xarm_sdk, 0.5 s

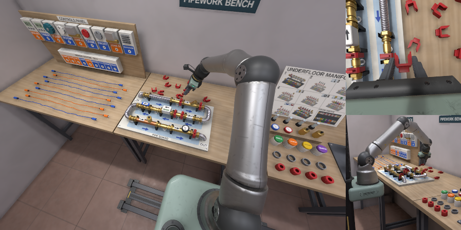R 632 259 118, 0 42 -91, 100 -1 0, 39. Base. Camera 3 170 707, 57 16 -81, 27 -96 0
arm.set_servo_cartesian([632.1, 258.7, 118.3, 180.0, -24.7, 89.6])
arm.set_gripper_position(298)
base.move(0.0, 0.0, 0.0)

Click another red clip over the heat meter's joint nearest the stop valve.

arm.set_servo_cartesian([540.2, 348.1, 144.7, 179.8, 10.1, 89.5])
arm.set_gripper_position(221)
